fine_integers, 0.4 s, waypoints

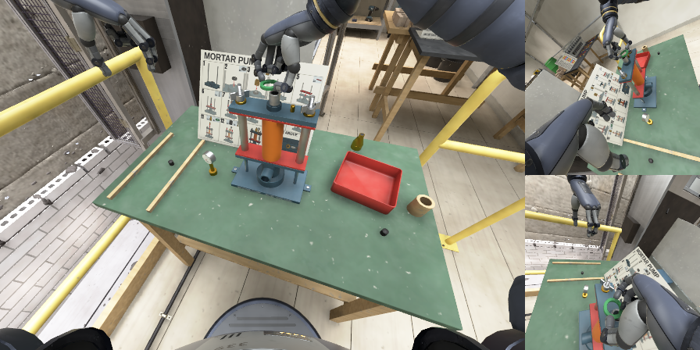R 514 -12 1070, -20 25 -95, 78 62 0, 19, tips 17 23 106, 17 71 108, 6 44 68, -10 41 60, -22 40 55. L 562 279 1092, 0 0 -100, -34 94 0, 70, tips 15 -4 125, 24 -89 125, 7 -89 125, -10 -40 66, -21 -39 59. Base. Camera 127 0 1262, 64 0 -77, 0 -100 0
51386,-1236,107016,-12375,-25605,-2063,1895,1687,2340,10646,1671,7068,10819,635,4401,6784,-1023,4089,6004,-2187,3990,5473,56233,27863,109238,-5427,30927,-19,6988,1468,-449,12454,2395,-8935,12544,684,-8938,12533,-972,-4036,6612,-2115,-3901,5947,0,0,0

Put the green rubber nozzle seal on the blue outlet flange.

52659,-2568,107384,-11630,-25936,-1856,409,1717,2596,10579,1771,6768,10669,638,4404,6718,-1023,4189,6004,-2129,4040,5438,56206,27907,109245,-5425,30929,-21,7012,1456,-477,12455,2389,-9017,12544,681,-9027,12536,-975,-4044,6615,-2150,-3968,5891,-8,0,-4
